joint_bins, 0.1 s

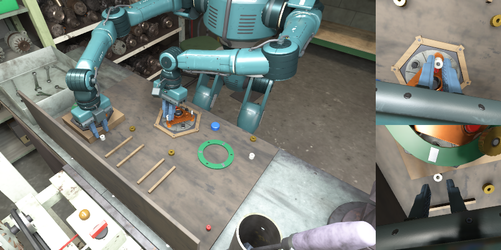R joints 83 25 -92 51 -92 83 -56, 612 -228 60, -1 -1 -100, -99 14 1, 29. L joints 90 5 -101 89 -99 77 -102, 444 -62 79, 16 -2 -99, -14 -99 0, 15. Torso joints 371. Base. Camera 932 313 650, -60 -36 -71, -52 86 0

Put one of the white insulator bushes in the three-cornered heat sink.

128 128 128 128 128 128 128 66 126 128 126 127 126 126 128 0 128 128 128 128
